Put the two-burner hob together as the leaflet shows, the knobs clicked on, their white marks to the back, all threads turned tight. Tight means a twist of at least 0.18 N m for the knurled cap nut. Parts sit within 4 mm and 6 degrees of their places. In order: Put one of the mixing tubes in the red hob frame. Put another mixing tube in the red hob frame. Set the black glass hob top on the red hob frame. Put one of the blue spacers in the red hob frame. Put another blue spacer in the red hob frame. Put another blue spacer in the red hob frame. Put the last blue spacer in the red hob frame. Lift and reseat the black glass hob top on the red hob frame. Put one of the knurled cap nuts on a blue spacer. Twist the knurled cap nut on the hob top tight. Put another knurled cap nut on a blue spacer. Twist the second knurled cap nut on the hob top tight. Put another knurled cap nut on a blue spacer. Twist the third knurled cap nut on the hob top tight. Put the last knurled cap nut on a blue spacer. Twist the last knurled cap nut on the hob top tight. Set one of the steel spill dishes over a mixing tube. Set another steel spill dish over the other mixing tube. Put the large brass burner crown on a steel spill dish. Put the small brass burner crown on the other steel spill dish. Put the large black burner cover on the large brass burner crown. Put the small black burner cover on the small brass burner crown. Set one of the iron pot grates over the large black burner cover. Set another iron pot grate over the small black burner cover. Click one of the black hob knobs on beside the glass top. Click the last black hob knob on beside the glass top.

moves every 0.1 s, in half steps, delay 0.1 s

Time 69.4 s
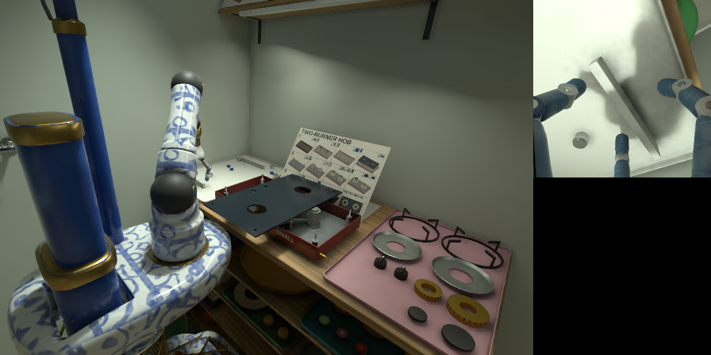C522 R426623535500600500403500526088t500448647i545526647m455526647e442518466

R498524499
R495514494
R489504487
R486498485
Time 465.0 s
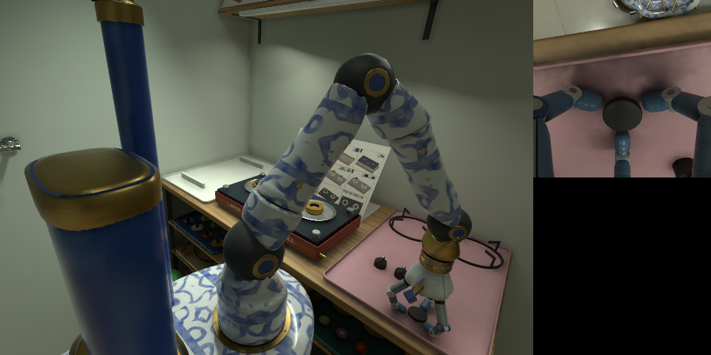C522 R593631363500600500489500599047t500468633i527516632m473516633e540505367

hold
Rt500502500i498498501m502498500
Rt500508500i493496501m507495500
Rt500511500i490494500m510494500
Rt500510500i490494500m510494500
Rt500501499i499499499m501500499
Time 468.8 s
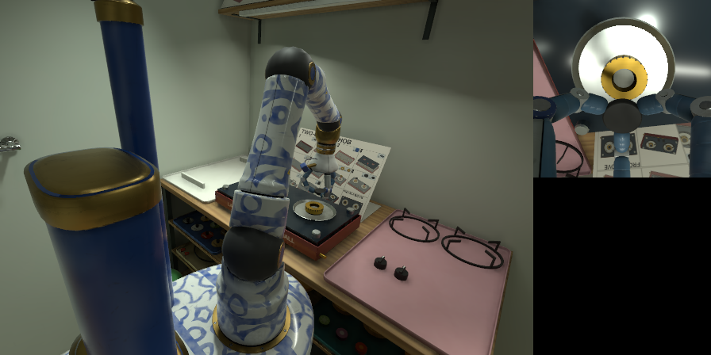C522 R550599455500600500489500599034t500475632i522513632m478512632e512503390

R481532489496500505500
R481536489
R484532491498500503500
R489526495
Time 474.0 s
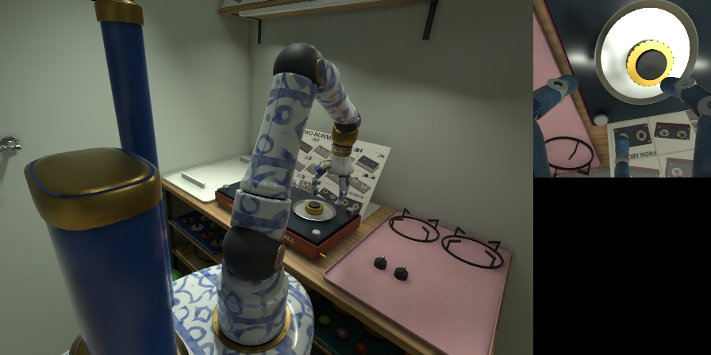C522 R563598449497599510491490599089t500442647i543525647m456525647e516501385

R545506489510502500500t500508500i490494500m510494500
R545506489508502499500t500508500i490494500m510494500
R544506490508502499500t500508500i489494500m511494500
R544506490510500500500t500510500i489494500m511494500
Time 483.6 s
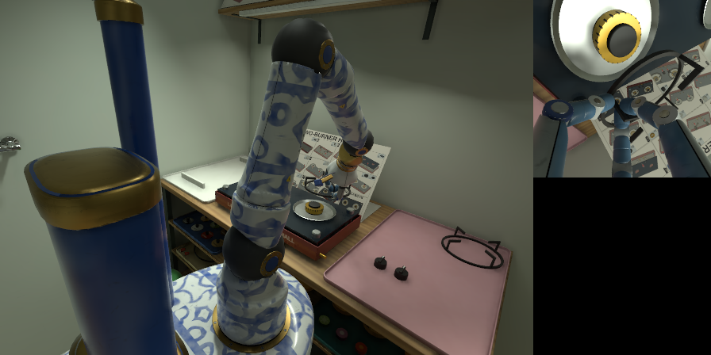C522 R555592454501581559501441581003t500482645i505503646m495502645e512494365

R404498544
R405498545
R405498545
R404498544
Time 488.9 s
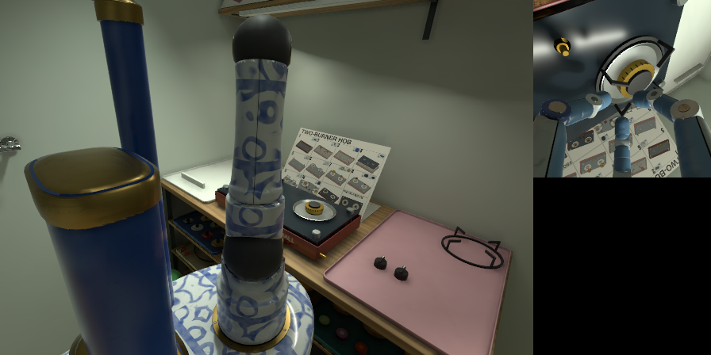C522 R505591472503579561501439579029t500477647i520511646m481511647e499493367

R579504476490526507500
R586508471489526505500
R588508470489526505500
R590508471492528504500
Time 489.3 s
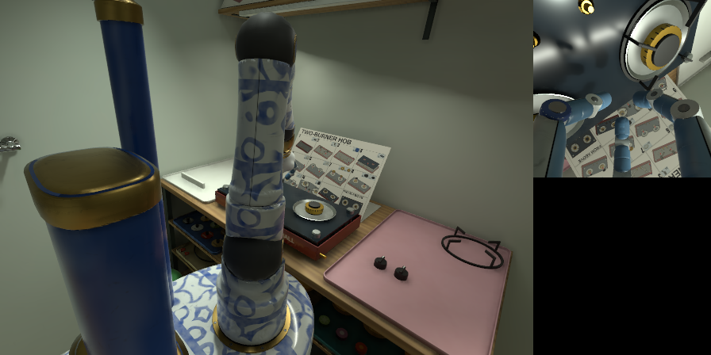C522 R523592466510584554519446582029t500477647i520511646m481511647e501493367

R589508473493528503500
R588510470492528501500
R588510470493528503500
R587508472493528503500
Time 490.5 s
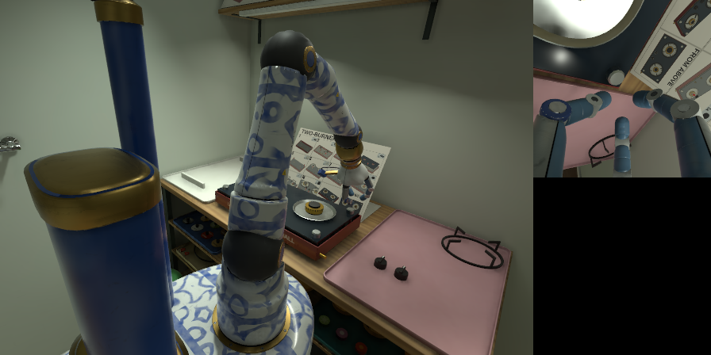C522 R582598447534590528569456558029t500477647i520511646m481511647e512499381

R589508473499530494500
R587508472499528494500
R587508472500528493500
R587508472500528493500
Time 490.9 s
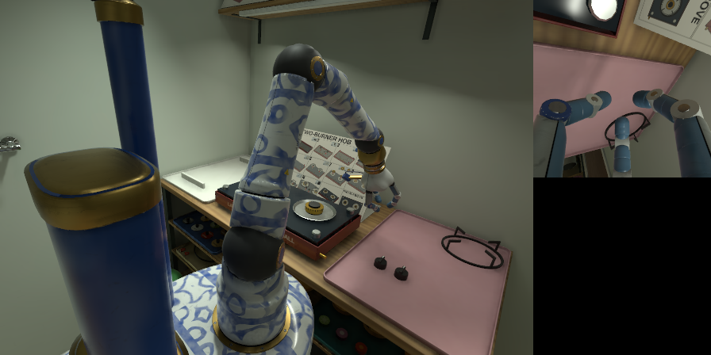C522 R602600440542589519578454542029t500477647i520511646m481511647e518504389

R587508472503528492500
R587508472503528492500
R586508473503526490500
R586508473503526490500
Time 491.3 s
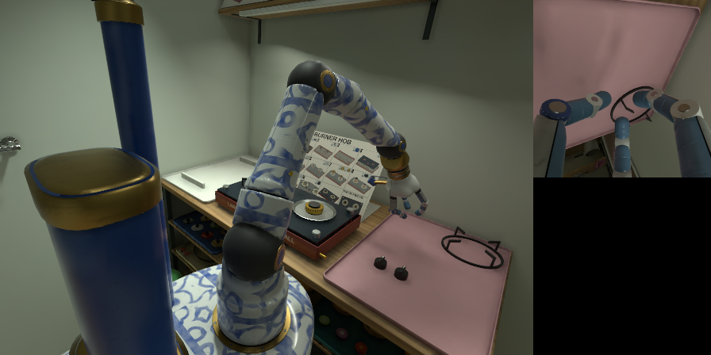C522 R622602434549586510583450523029t500477647i520511646m481511647e526511396

R583508471504528491500
R579510473505526489500
R570518479505520489500
R556526484504516491500
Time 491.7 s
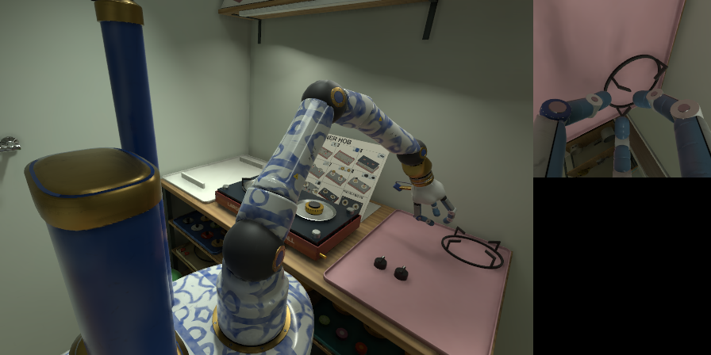C522 R641605427556583502582444505029t500477647i520511646m481511647e535521402

R531534491
R510534497500502497500
R500522500
hold
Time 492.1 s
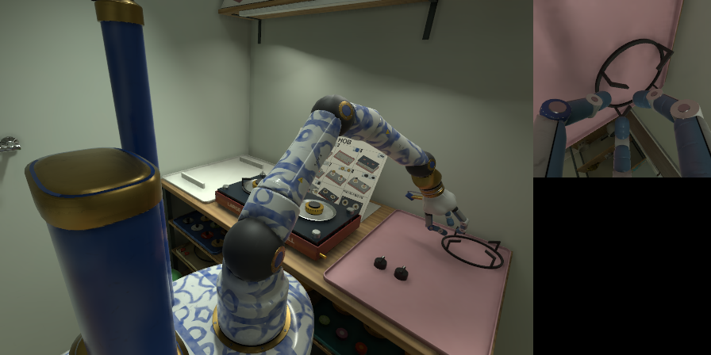C522 R647612425559581499581441500029t500477647i520511646m481511647e539526405

hold
hold
hold
R504518501
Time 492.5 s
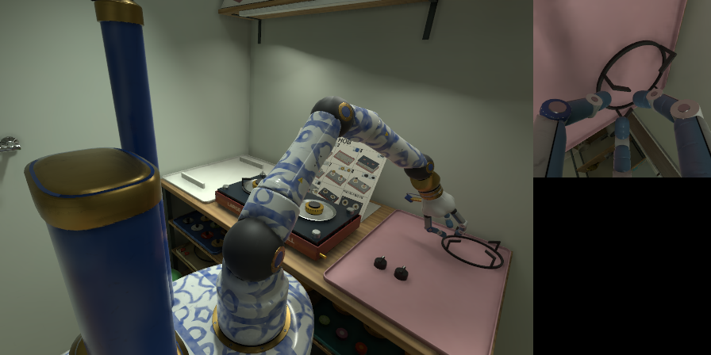C522 R647612425559581500581441500029t500477647i520511646m481511647e539526405

R508534499
R512538497
R512534497
R511526498
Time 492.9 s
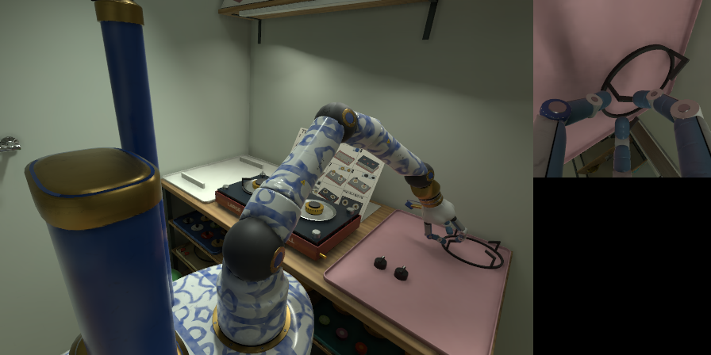C522 R649621425559581499581441500029t500477647i520511646m481511647e542530406

R510520500
R508516499
R508514499
hold
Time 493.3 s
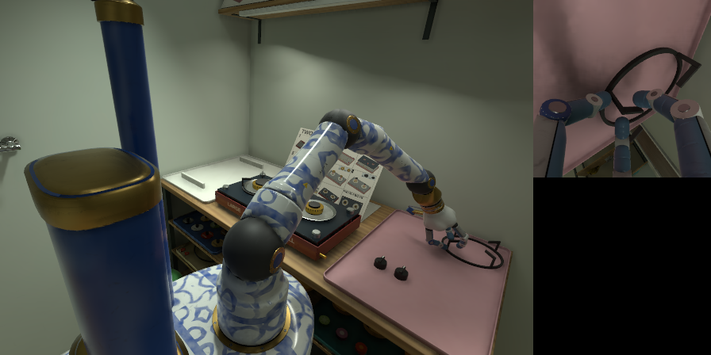C522 R651624425559581499581441500029t500477647i520511646m481511647e545533406

R502500501
hold
R500500500
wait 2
Rt500503500i498499500m503498500
Rt500505500i496498500m505497500
Rt500499500
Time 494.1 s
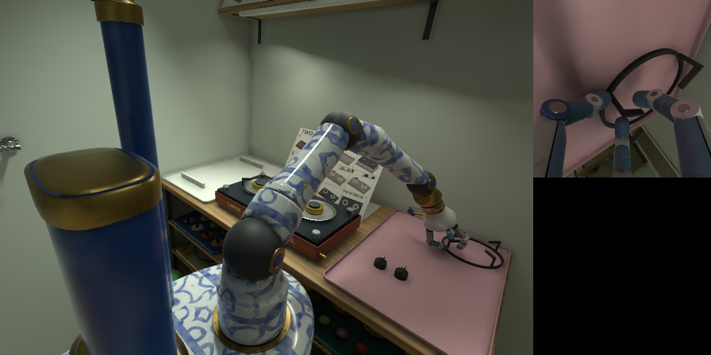C522 R651624425559581500581441500027t500478647i519511646m482511647e545533406

Rt500498500i496498500m505497500
Rt500498500i496498500m505497500
Ri496498500m505497500
Ri496498500m505497500
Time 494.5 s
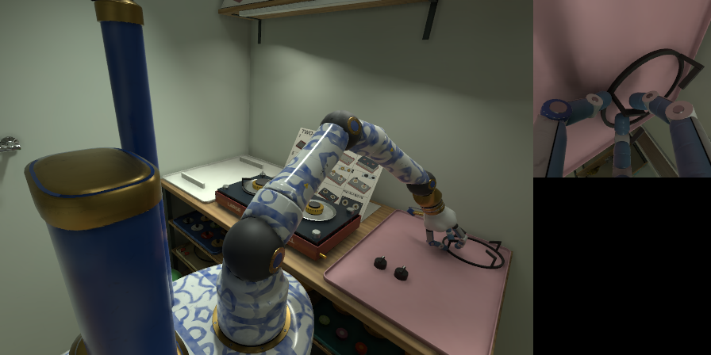C522 R651624425559581500581441500019t500478647i514508647m487507647e545533406

Ri496498500m505497500
Ri496498500m505497500
R500500500i499500500m505497500
Rt500503499i497498498m503498498
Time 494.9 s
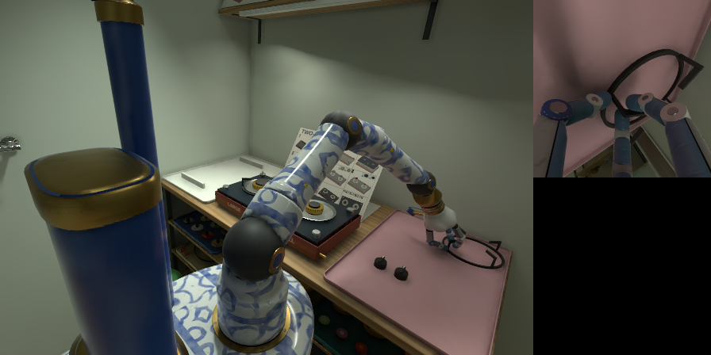C522 R651624425559581500581441500012t500478647i511506647m493504647e545533406

Rt500507498i493496496m507496495
Rt500511496i487493493m511494492
Rt500510496i487493493m512494492
Ri489495494
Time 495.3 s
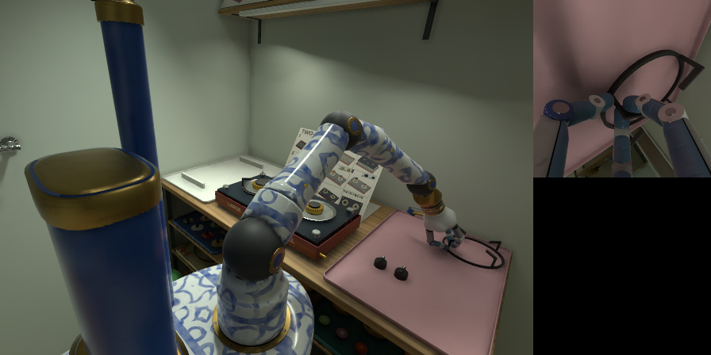C522 R651624425559581500581441500004t500483645i507503645m496503645e545533406

Rm511492492
Ri490496494
hold
hold
R500480500
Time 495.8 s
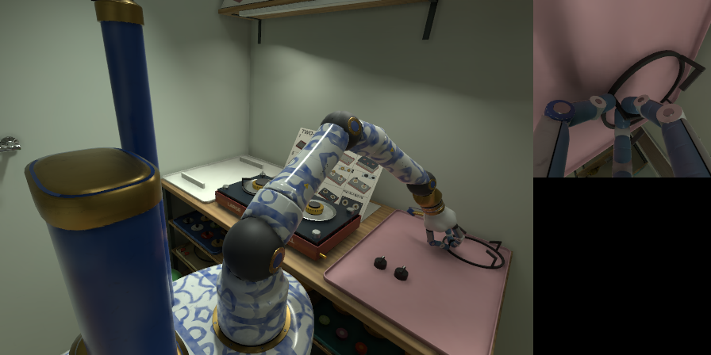C522 R651624425559581500581441500004t500483645i507504645m496503645e545533406

R500462500
R498458499
R498464499
R500476500
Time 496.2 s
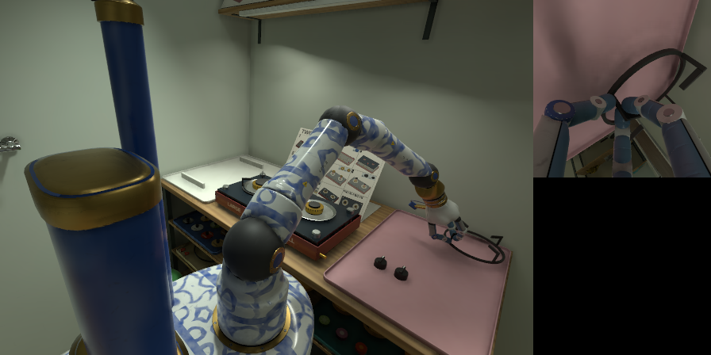C522 R651616425559581500581441500004t500483645i507504645m496503646e543530405

Ri489496494
hold
hold
R499514502
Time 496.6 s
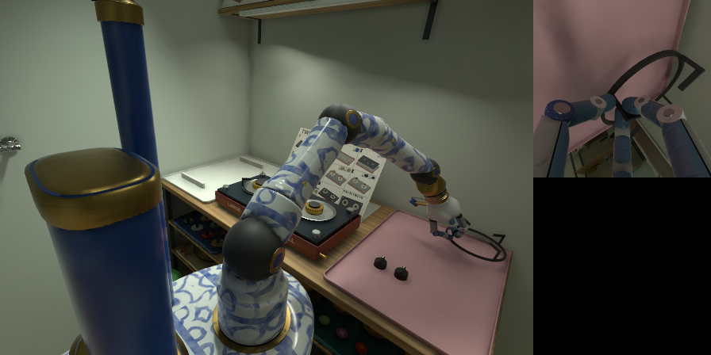C522 R651616425559581500581441500004t500483645i507504645m496503646e543529404

R500528503
R500532503
R500526503
R499520502
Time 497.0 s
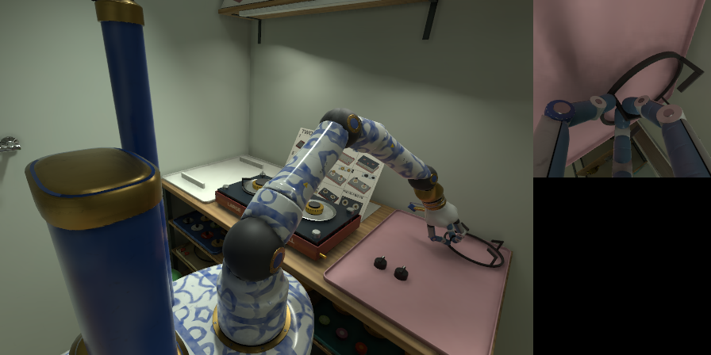C522 R651623426559581500581441500004t500483645i507504645m496503646e545533406

R500514500
R500508500
hold
R498498499i489497494m511491492
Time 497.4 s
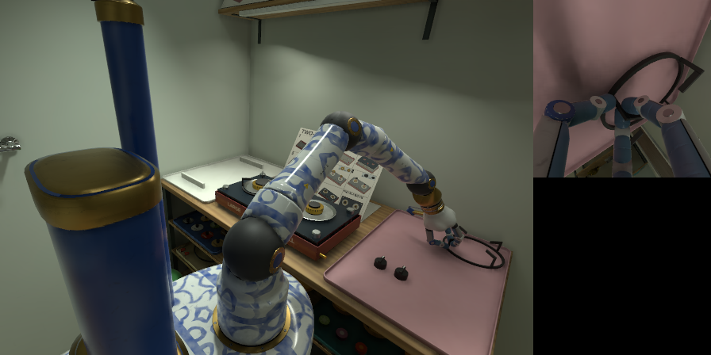C522 R651624426559581500581441500004t500483645i507504645m496503646e545534407

hold
R500500500t500505498i491498495m508493494
R500500500t500502499i497499498m503498498
Rt500499500i501500500m500501500
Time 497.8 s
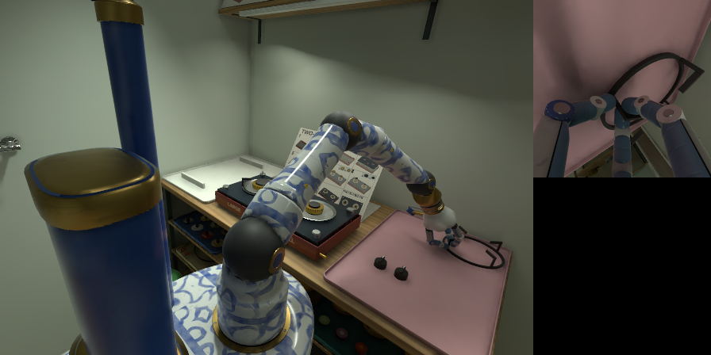C522 R651624426559581500581441500004t500483645i507504645m496503646e545534407

Rt500499500i501501500m499501500
Rt500498500i501501500m498501500
Rt500498500i502501500
Rt500496500i503502500m497502500
Ri503503499m497502499
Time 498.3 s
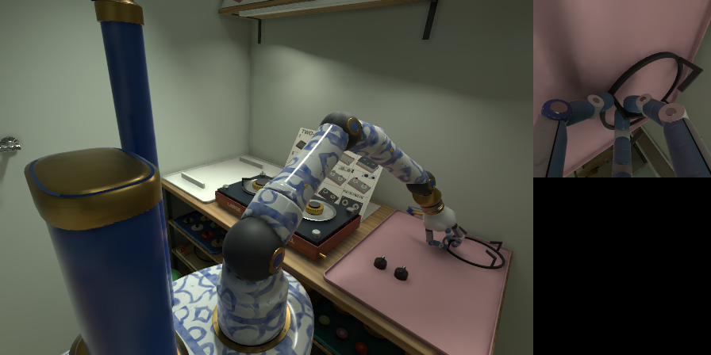C522 R651624426559581500581441500011t500480645i510505646m492504646e545534407

Rt500499500
Rt500502500i501501500
R500498500t500499501i507504501m491505501
R493492500m490506501
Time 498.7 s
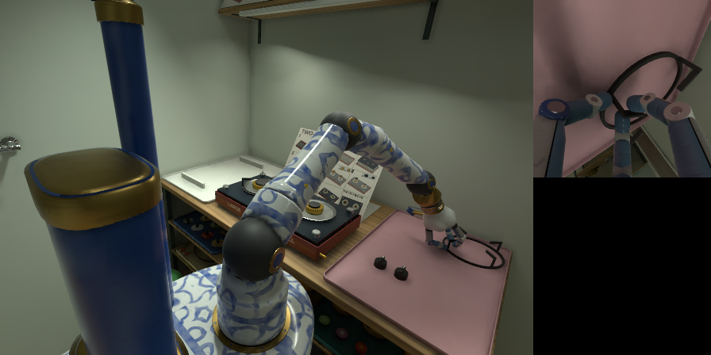C522 R651624426559581500581441500020t500478646i515509646m487508646e545534407

R486484499t500499501i506503501
R486468499
R488456499i502501501
R490456500
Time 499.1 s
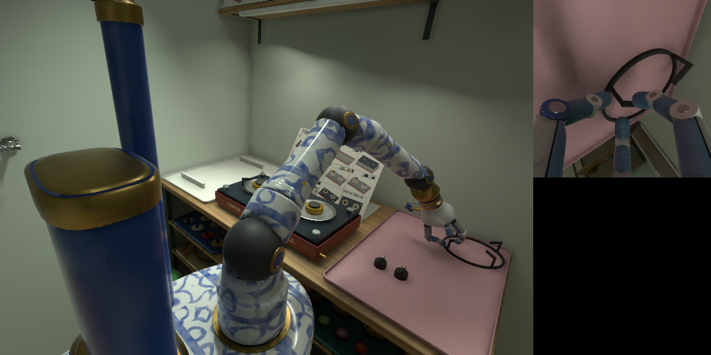C522 R649618425559581500581441500028t500478646i519511646m481511646e541529406

R493466500t500499500
R497482498
hold
hold
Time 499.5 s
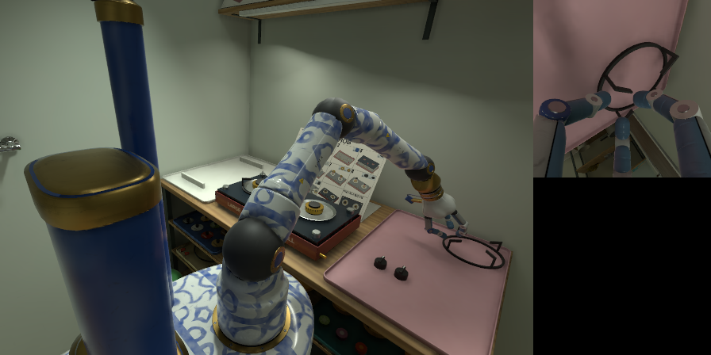C522 R647613425559581500581441500029t500477646i519512647m481512646e539526405

hold
R506516502
R510532503500502500500
R513538502501504498500
R512534501
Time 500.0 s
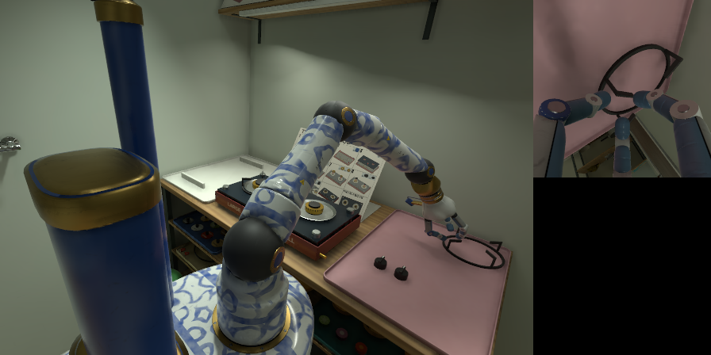C522 R649618426559581499581441499029t500477646i519512647m481512646e542530406

R510526500
R509518501
R509514501
R508512499
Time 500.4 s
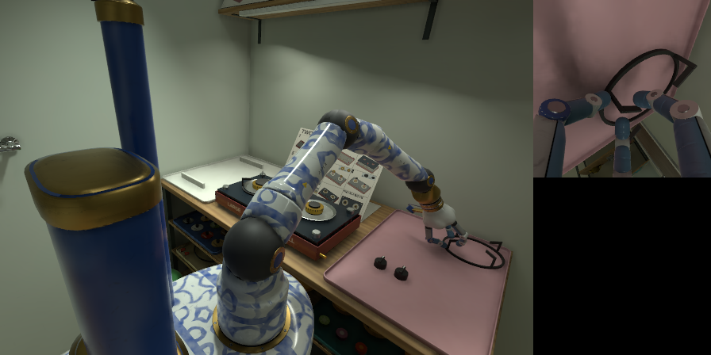C522 R651623426559580499580441498029t500477646i519512647m481512646e544534407

R506508499
hold
hold
R500498497
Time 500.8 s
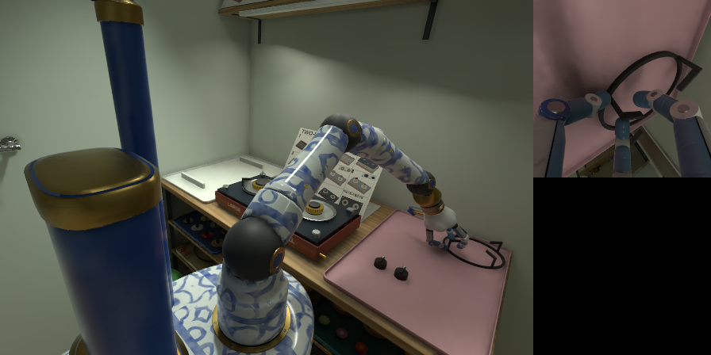C522 R652625426559580499580441498029t500477646i519512647m481512646e545535407

Ri497498500m501499501
Ri495497499m503498500
Rm504498500
Ri495497500m504497500
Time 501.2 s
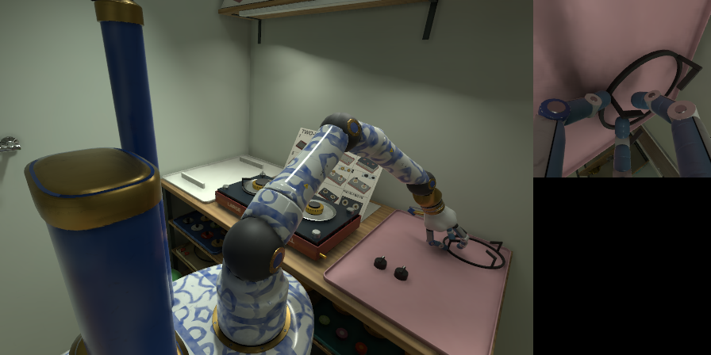C522 R652624426559580499580441498025t500477646i516509646m483510646e545535407

Rm504497500
Ri496498500m504497500
Ri496497500m504498500
Ri496497500m504498500
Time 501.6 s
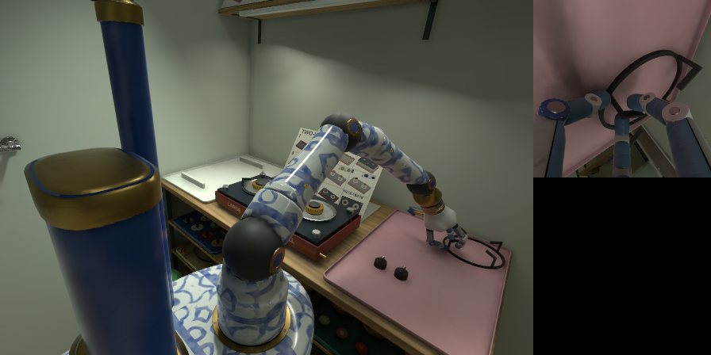C522 R652624426559580499580441498018t500477646i511507647m487507647e545535407

Ri496497500m504498500
Ri495497500m505497500
Ri495497500m505497500
Ri499500499m505497500
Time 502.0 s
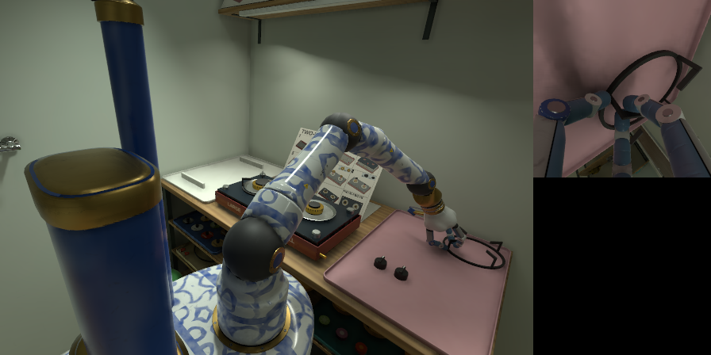C522 R652624426559580499580441498011t500477646i507503648m492504647e545535407

Rt500501500i497499498m502499499
Rt500505499i493497496m506497496
Rt500507498i490495495m507496495
Rt500505498
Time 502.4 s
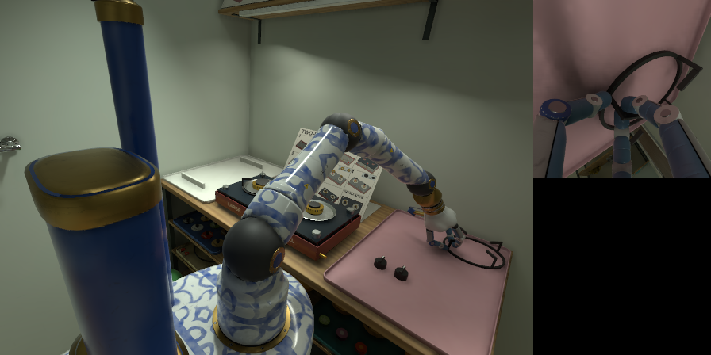C522 R652624425559581499580441498005t500479646i505502646m495502646e545535407

Rt500505498i492496496m507497496
Rt500505498i491495495m508496495
hold
R500496500
R500480500
R500464497
R498460499
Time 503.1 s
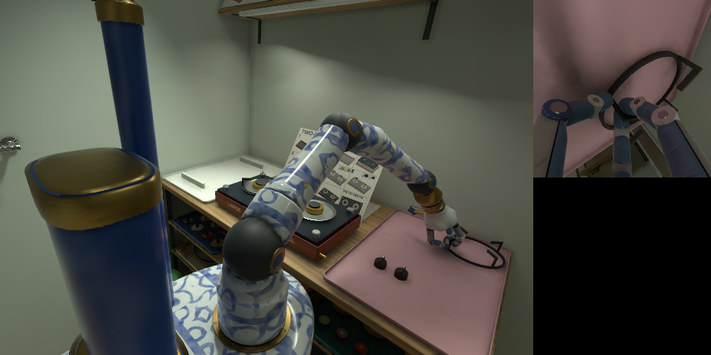C522 R652622425559581499581441498004t500480646i504502646m495502646e544533406

R498464499
R500478500t500506498i490494493m509495494
R500490500t500507497i489493492m511494493
Rt500508497i487493491m512494492
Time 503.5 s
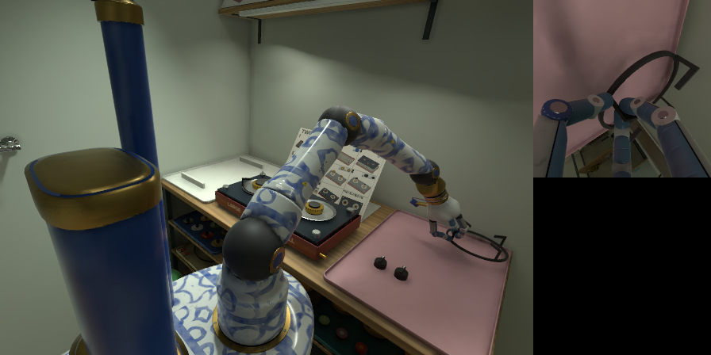C522 R652616425559581499581441498004t500480645i504502646m495502646e543530405

Ri488493492
R500494500
R500474500
R493454500
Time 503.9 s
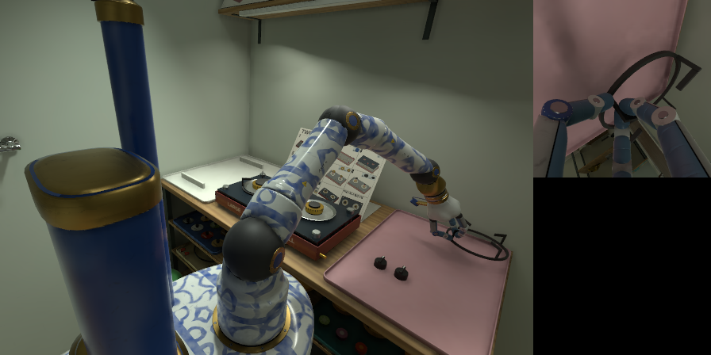C522 R652613426559581499581441498003t500481645i504502646m495503645e543529405

R465446504
R435450512
R411466520
R403484521
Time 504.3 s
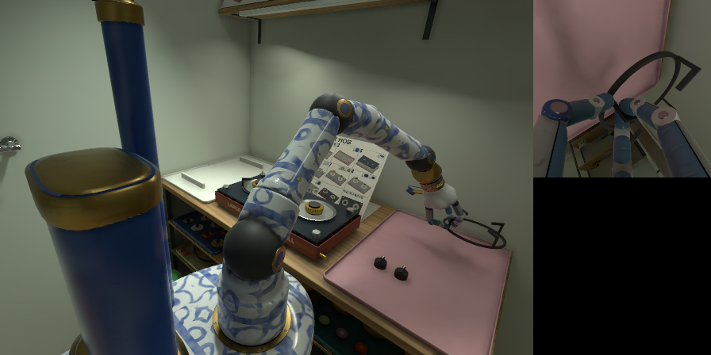C522 R642604427559580499580441498003t500481645i504502646m496503645e531520404

R398490522
R396490524e411474510
R396492521500500500500e414480507
R398492522e416482500
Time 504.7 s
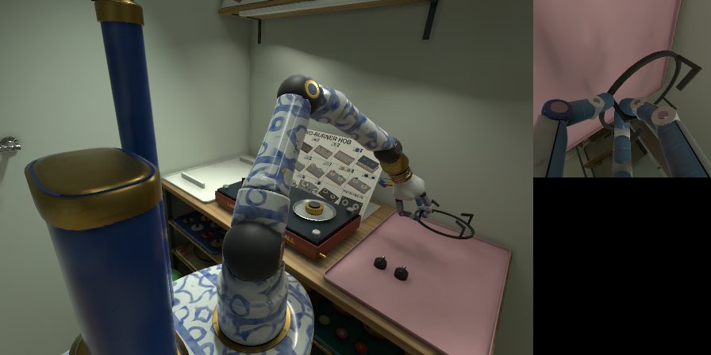C522 R620601432560580500580440499003t500481645i504502646m496503645e512513405

R398492522e415486498
R396492524499500502500i488492492m511493493e416490493
R395492522
R396492521
